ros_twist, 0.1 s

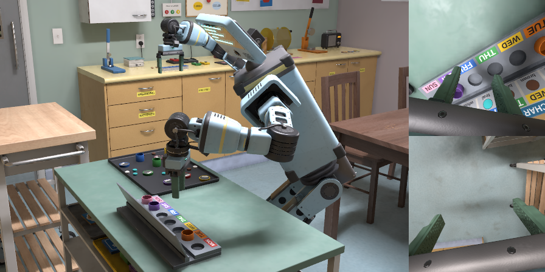R 524 -342 334, 1 0 -100, 76 64 1, 110. L 383 596 113, 1 -3 -100, 18 98 -3, 50. Base. Camera 223 1935 702, 6 -95 -29, -100 -6 0

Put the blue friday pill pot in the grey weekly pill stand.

right_twist: {linear: {x: 0.000, y: 0.000, z: 0.000}, angular: {x: 0.00, y: 0.00, z: 0.00}}
right_gripper: {position: 0.110}
left_twist: {linear: {x: 0.020, y: -0.041, z: -0.008}, angular: {x: -0.03, y: -0.01, z: 0.00}}
left_gripper: {position: 0.050}
cmd_vel: {linear: {x: 0.000, y: 0.000}, angular: {z: 0.00}}
